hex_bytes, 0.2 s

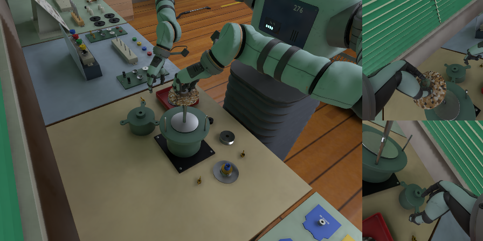R -87 532 684, 0 100 0, -61 0 -80, 34, tips 13 7 104, 13 71 106, 5 36 62. L 14 403 502, -11 95 28, 93 1 36, 12, tips 13 -22 104, 13 -56 105, 6 -37 53. Base. Camera 686, 1 73 69, 100 -2 0

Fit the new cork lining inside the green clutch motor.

7FC7FF80180080080094180080080080080080080080080084785D8A77D2801869FFF800800800800800800800800800800800800
